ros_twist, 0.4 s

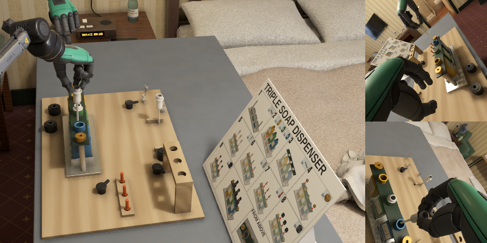R 493 -53 246, 6 4 -100, 76 64 7, 11, tips 15 34 125, 23 57 125, 7 63 126, -10 41 60, -21 40 55. L 476 279 204, 13 -28 -95, -15 94 -30, 28, tips 15 -25 124, 24 -68 125, 7 -68 125, -10 -40 66, -21 -39 60. Base. Camera 483 -1174 902, 20 80 -56, 98 -22 4

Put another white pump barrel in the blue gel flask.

right_twist: {linear: {x: 0.001, y: 0.007, z: -0.007}, angular: {x: 0.00, y: 0.00, z: 0.00}}
right_gripper: {position: 0.000}
right_thumb: {thumb_x: 0.000, thumb_y: 0.000, thumb_z: 0.000}
right_index: {index_x: 0.000, index_y: 0.000, index_z: 0.000}
right_middle: {middle_x: 0.000, middle_y: 0.000, middle_z: 0.000}
right_ring: {ring_x: 0.000, ring_y: 0.000, ring_z: 0.000}
right_little: {little_x: 0.000, little_y: 0.000, little_z: 0.000}
left_twist: {linear: {x: 0.000, y: 0.000, z: 0.000}, angular: {x: 0.00, y: 0.00, z: 0.00}}
left_gripper: {position: 0.028}
left_thumb: {thumb_x: 0.000, thumb_y: 0.000, thumb_z: 0.000}
left_index: {index_x: 0.000, index_y: 0.000, index_z: 0.000}
left_middle: {middle_x: 0.000, middle_y: 0.000, middle_z: 0.000}
left_ring: {ring_x: 0.000, ring_y: 0.000, ring_z: 0.000}
left_little: {little_x: 0.000, little_y: 0.000, little_z: 0.000}
cmd_vel: {linear: {x: 0.000, y: 0.000}, angular: {z: 0.000}}
